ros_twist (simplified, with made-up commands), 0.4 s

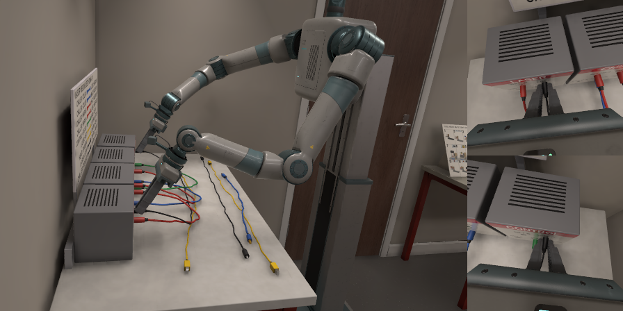R 730 -342 100, 50 0 -87, -1 -100 0, 14. L 731 264 100, 50 0 -86, 1 -100 0, 14. Base. Camera 754 1286 598, -26 -92 -29, -96 24 11

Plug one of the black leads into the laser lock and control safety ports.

right_twist: {linear: {x: 0.001, y: 0.001, z: 0.000}, angular: {x: 0.00, y: 0.01, z: 0.00}}
right_gripper: {position: 0.029}
left_twist: {linear: {x: 0.001, y: 0.001, z: 0.000}, angular: {x: 0.00, y: 0.00, z: 0.00}}
left_gripper: {position: 0.027}
cmd_vel: {linear: {x: -0.001, y: 0.000}, angular: {z: -0.001}}
